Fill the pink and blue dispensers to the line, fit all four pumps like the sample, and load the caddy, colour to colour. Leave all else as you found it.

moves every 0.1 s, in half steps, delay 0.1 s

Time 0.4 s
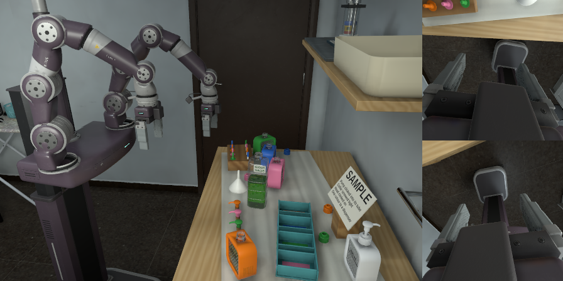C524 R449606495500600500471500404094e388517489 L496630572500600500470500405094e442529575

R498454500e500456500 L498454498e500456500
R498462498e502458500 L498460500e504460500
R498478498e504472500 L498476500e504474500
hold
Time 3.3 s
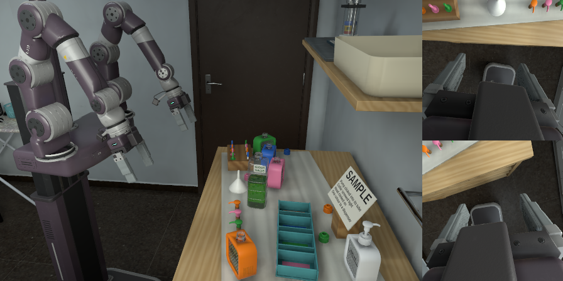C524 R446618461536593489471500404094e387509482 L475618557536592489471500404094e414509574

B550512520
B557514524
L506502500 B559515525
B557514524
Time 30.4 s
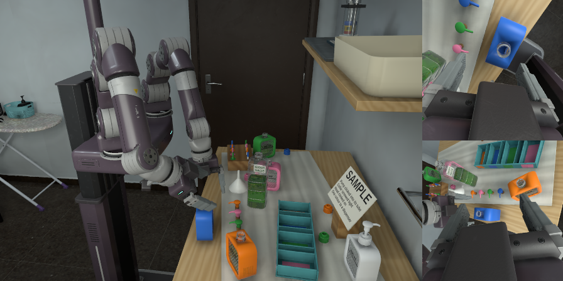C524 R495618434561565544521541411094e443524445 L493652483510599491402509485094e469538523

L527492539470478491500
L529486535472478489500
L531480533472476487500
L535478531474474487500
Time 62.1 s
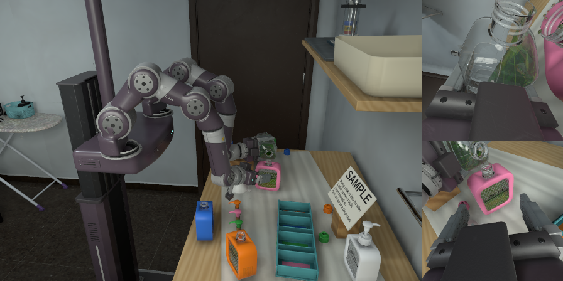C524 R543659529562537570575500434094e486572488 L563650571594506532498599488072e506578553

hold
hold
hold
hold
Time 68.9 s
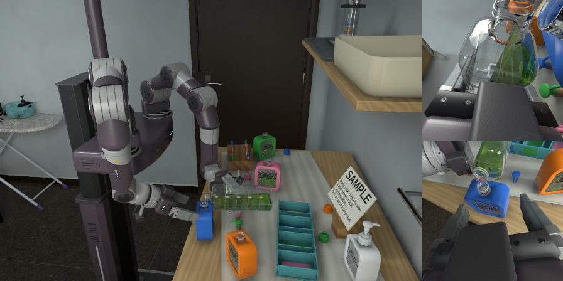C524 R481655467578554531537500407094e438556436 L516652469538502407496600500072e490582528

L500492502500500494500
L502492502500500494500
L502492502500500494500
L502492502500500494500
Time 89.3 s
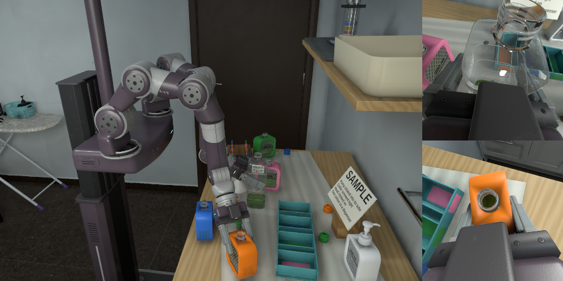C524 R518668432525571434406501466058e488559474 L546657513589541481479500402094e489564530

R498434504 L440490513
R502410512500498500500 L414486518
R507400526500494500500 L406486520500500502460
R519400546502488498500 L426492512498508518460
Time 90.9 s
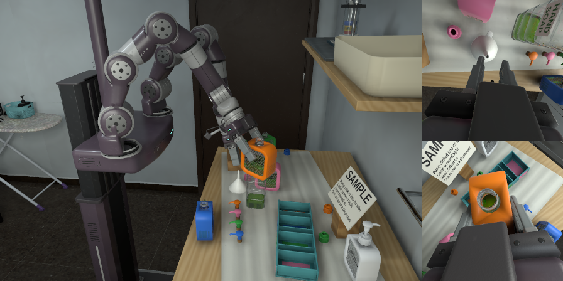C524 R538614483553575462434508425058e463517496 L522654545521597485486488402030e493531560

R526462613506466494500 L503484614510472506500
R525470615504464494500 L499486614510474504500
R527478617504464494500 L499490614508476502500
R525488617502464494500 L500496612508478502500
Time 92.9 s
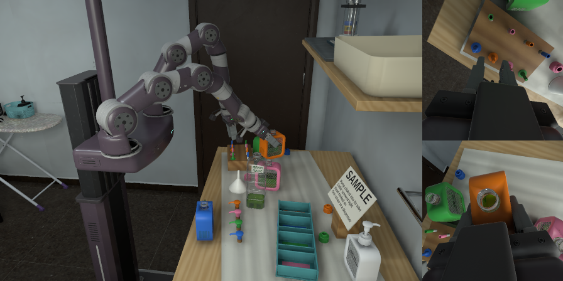C524 R567650580565570530540502408058e486564532 L523656613516599506531501405030e494532602

R500552504498490500500
R498530502
hold
R498496498500500498500
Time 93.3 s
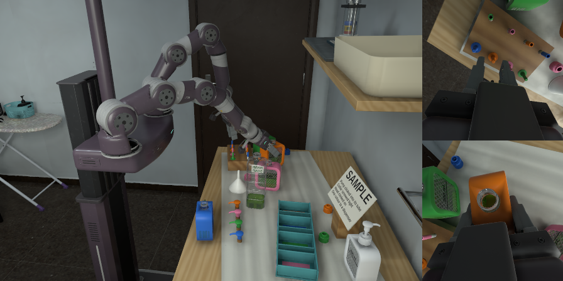C524 R567662582562571533547500411058e488575533 L523656613516599506531501405030e494532602

hold
hold
hold
R496496496 L496498496
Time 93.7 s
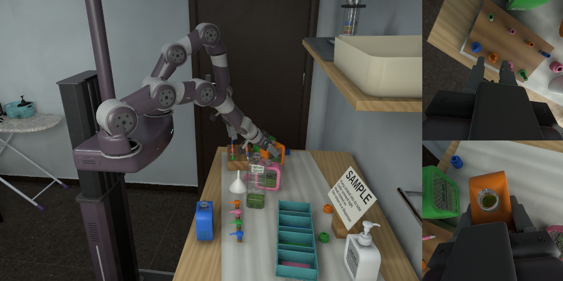C524 R567662583563571533547500412058e488576533 L523656613516599506531501405030e494532602

R494494494 L496498494
L496498494
hold
hold
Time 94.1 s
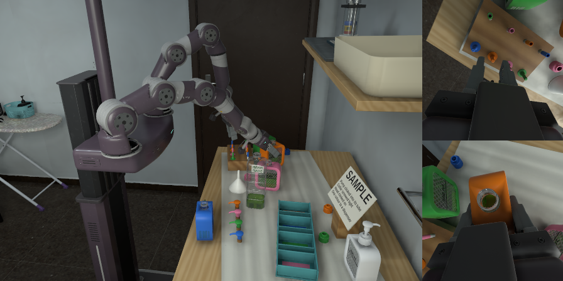C524 R567661582563571533547500411058e487575532 L523656612516599506531501405030e494532602

R496514500
R494528500
R494528500
R494518498
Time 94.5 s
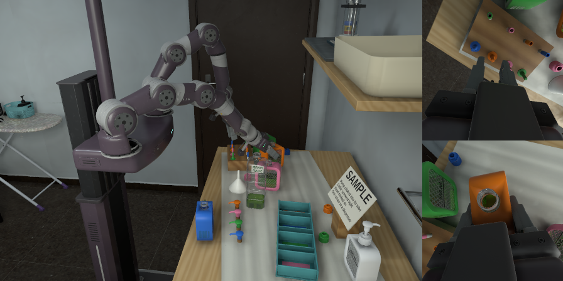C524 R567665582563571533547500411058e487578533 L523656612516599506531501405030e494532602

R496510498
R496506498500500498522
R496506498500500500500
hold
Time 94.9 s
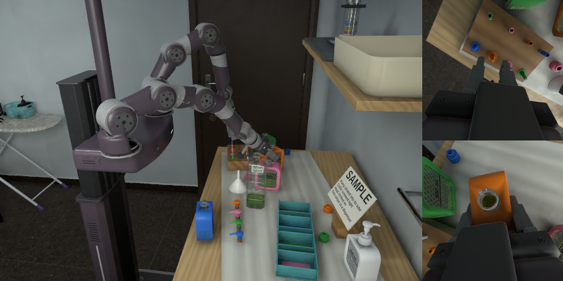C524 R567667583563570533546500411058e487581533 L523656612516599506531501405030e494532602

hold
hold
hold
hold
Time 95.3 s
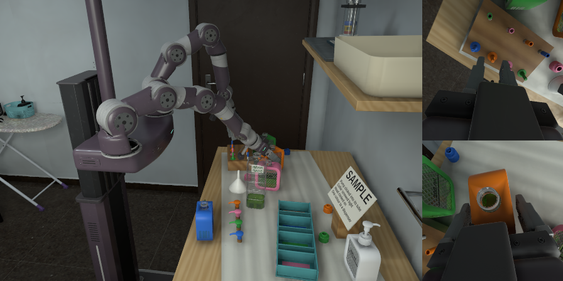C524 R567669583563571533546500411080e487582533 L523656612516599506531501405030e494532602

hold
L498522496
L496544496
L494550496
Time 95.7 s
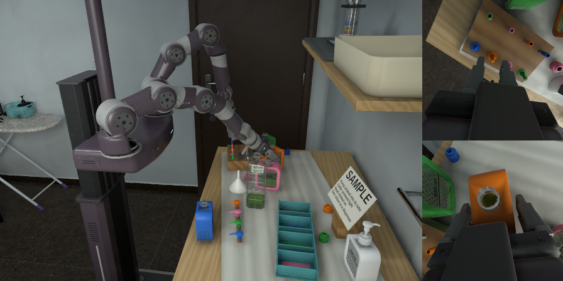C524 R567668583563571533547500411080e487582533 L523658612516599506531501405030e494534602

L496542496
L496530498
L498520498
L498512498
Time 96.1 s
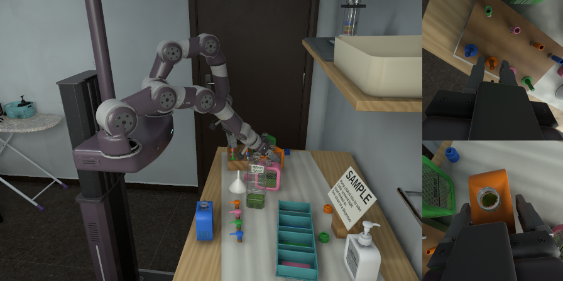C524 R567669583563571533547500411080e487582533 L523667612516599506531501405030e494543601

L498508498
hold
L496500498
hold
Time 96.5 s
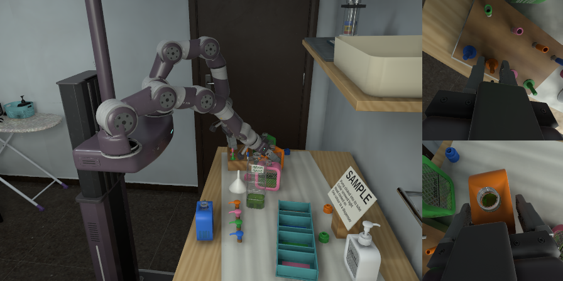C524 R567669583563571533547500411080e487582533 L523670612516599506531501405030e494546601

L498498498500500500470
hold
hold
L496498498
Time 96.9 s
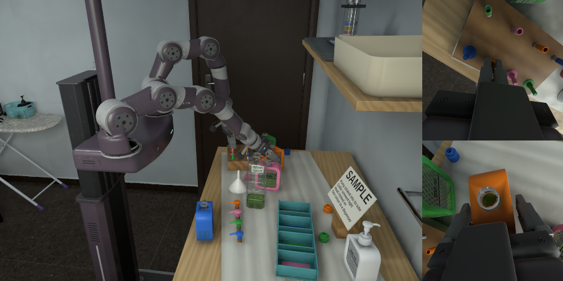C524 R567668583563571533547500411080e487582533 L523670612516599506531501405007e494546601

hold
hold
hold
R484484490 L498470498
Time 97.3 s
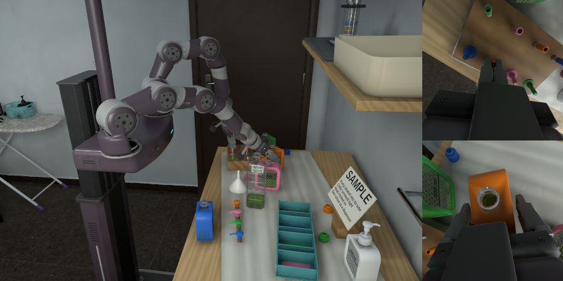C524 R567669583563571533546500411080e487582533 L523670612516599506531501405006e494546601

R472470483 L498440498
R462456477498500498500 L498422496502500498500
R457454473496500498500 L502420494504500496500
R451448469490500498500 L516428486504500496500
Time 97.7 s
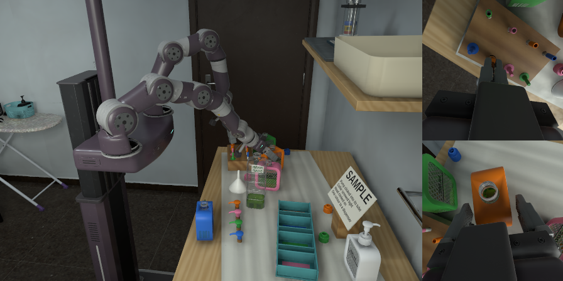C524 R563664580563570533547499411080e484576531 L523660612516598506531501405006e493536601

R451444463484500496500 L533438477504502496500
R455444457476502493500 L551452467502502496500
R457444451470502489500 L559462459
R457442443466500489500e464432495 L553474457500500500500
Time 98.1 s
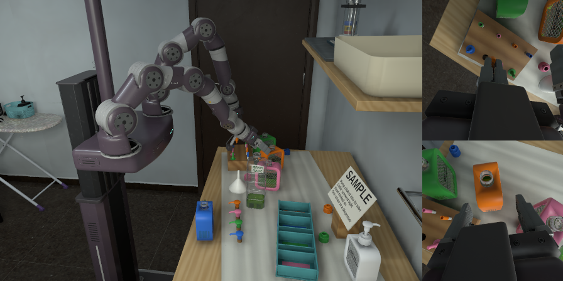C524 R553652574566571525546489412080e478560530 L530647608519598509530503405006e491526595

R458436431464500487500 L541482461500498504500
R456432423466500487500 L523506470496498504500
R458430419470500487500 L510528482494500502500
R462432417476500489500 L504528494494500500500
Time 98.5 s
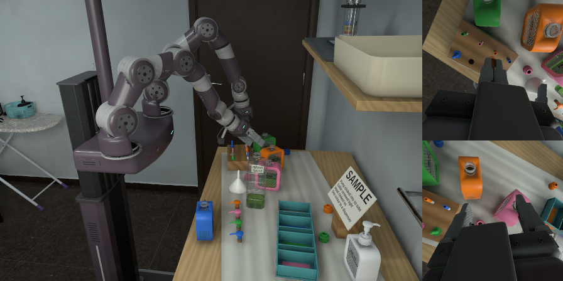C524 R545640561572569509544465418080e470546527 L539644600516598508531503405006e494527590

R466436417484500492500
R468440413494498492500 L498498498500500500500
R468448411504498494500
R472466411512498496500
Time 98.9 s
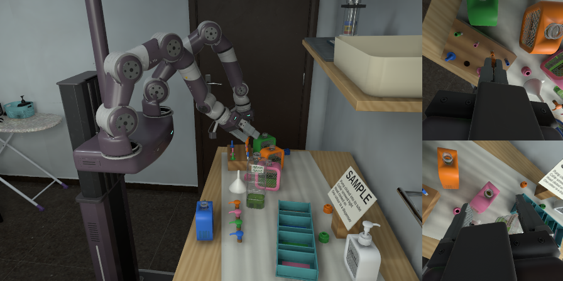C524 R538626544576564503543453423080e461533517 L539648600516599506531500405006e497530591

R476486417518498496500
R480506428522498498500
R479520434522498498500e493510452
R479532440524498501500e517512464
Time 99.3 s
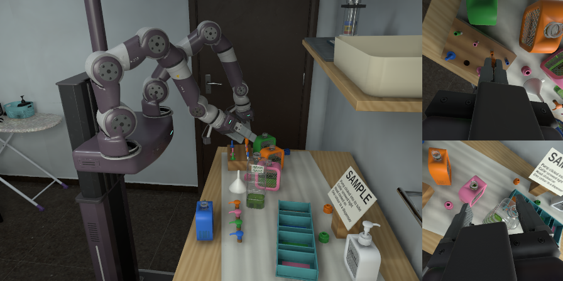C524 R533623528578561512543461419080e454529503 L539648600516599506531501405006e497530591

R479540446526498501500e537516471 Le500498500
R477550445530496501500
R473554445532496501500
R471552447532498501500
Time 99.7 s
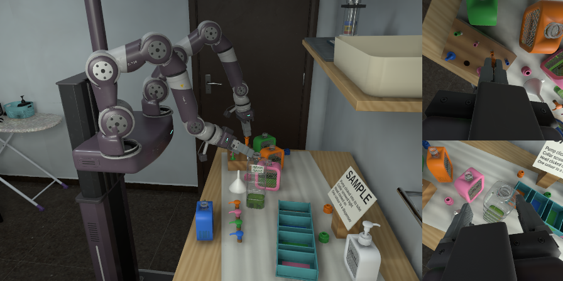C524 R529631515578558525545477414080e459533495 L539648600516599506531501405006e497530591

R473548449528498501500
R477540455524498501500
R479532462518498498500
R486518478510500498500
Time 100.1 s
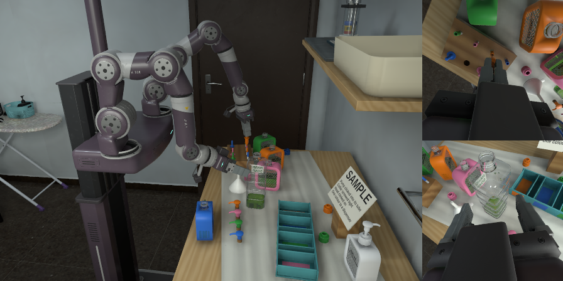C524 R524642505577552538547496412080e467544484 L539648600516599506531501405006e497529591

hold
hold
hold
hold
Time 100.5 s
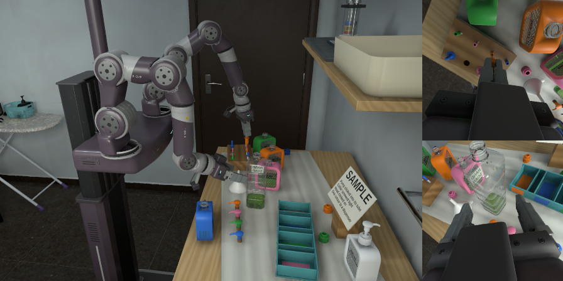C524 R522644502577549540547500412080e469547480 L539648600516599506531501405006e497529591

hold
R498500500 L498498500
R498500500
hold
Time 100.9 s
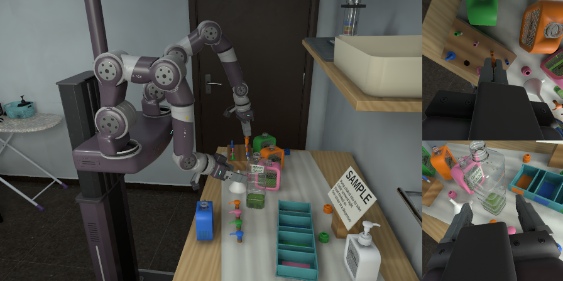C524 R522644502577550540547500411080e469547480 L539648600516599506531501405006e497530591

L498498500
hold
L500500500
L500504500
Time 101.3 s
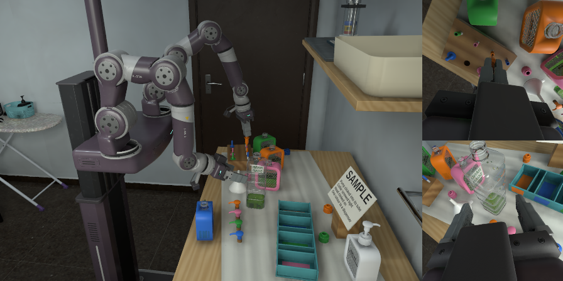C524 R522644502577550540547499411080e469547480 L539648600516599506531501405006e497530591

L500510498
L502512498
L502510500
L500510500
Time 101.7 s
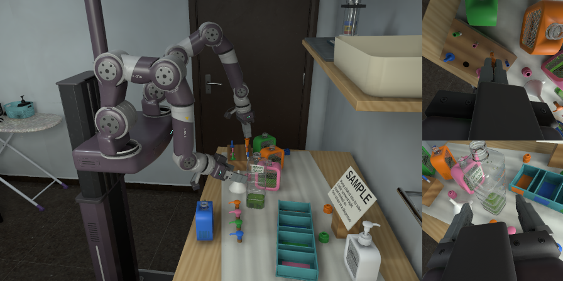C524 R522644502577550540547499411080e469547480 L540650600516599506531501405006e498531591

L498508500
L498504500
hold
hold
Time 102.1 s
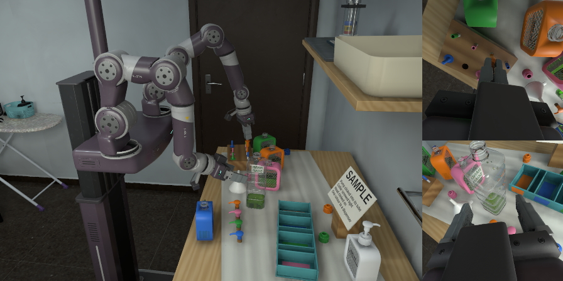C524 R522644502577550540547499411080e469547480 L540652600516599506531501405006e500533591

hold
L496508500
L496516500
L498522498
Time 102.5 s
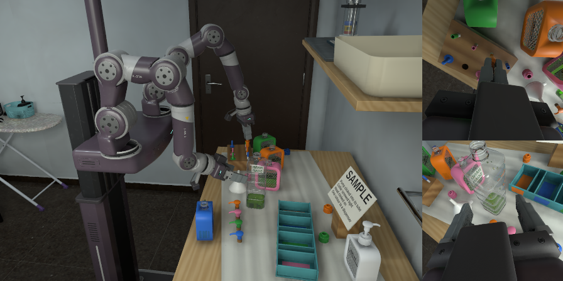C524 R522644502577550540547499411080e469547480 L540653600516599506531501405006e500533591

L496528498
L496528500
hold
hold
